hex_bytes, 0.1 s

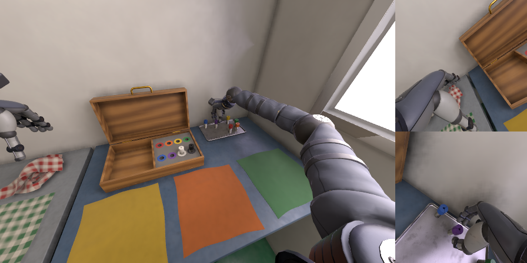R 114 421 661, -1 100 0, -33 0 94, 33, tips 15 23 124, 23 71 125, 6 71 125, -10 41 66, -22 39 60. L -423 223 259, 0 100 0, 34 0 -94, 96, tips 15 12 123, 21 -106 124, 4 -106 125, -13 -107 122, -28 -104 102. Base. Head -20 37. Camera 479, 0 61 80, 100 0 0

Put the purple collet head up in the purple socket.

8067FE813800800800A61800800800800800800800800800800800800800800800800800800800800800000800800800800800800800800800800800800800800800800800800800800
